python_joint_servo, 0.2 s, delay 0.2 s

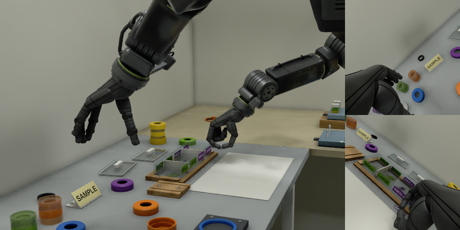R joints -2 48 -43 114 8 -43 56, 380 -168 40, 0 19 -98, 99 14 3, 0, tips 15 30 90, 16 45 92, 6 36 56, -8 34 50, -18 33 46. L joints 60 78 -90 125 30 -51 70, 440 300 182, 0 0 -100, -100 0 0, 81, tips 13 10 103, 18 -89 104, 3 -90 105, -11 -90 102, -24 -88 86. Torso joints 858. Camera 16 1004 385, 39 -90 -20, -92 -39 -3
right.servo_j([-0.029, 0.834, -0.759, 1.990, 0.132, -0.759, 0.972])
right.gripper.move(0.000)
right.move_thumb(0.015, 0.030, 0.090)
right.move_index(0.016, 0.045, 0.092)
right.move_middle(0.006, 0.036, 0.056)
right.move_ring(-0.008, 0.034, 0.050)
right.move_little(-0.018, 0.033, 0.046)
left.servo_j([1.049, 1.361, -1.571, 2.176, 0.530, -0.889, 1.217])
left.gripper.move(0.081)
left.move_thumb(0.013, 0.010, 0.103)
left.move_index(0.018, -0.089, 0.104)
left.move_middle(0.003, -0.090, 0.105)
left.move_ring(-0.011, -0.090, 0.102)
left.move_little(-0.024, -0.088, 0.086)
torso.move(0.858)

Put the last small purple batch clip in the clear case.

right.servo_j([0.535, 0.830, -1.170, 1.645, 0.905, -0.515, 0.246])
right.move_thumb(0.016, 0.035, 0.088)
right.move_index(0.017, 0.040, 0.089)
right.move_middle(0.006, 0.037, 0.055)
right.move_ring(-0.008, 0.036, 0.049)
right.move_little(-0.018, 0.034, 0.045)
left.servo_j([1.048, 1.365, -1.571, 2.180, 0.528, -0.889, 1.219])
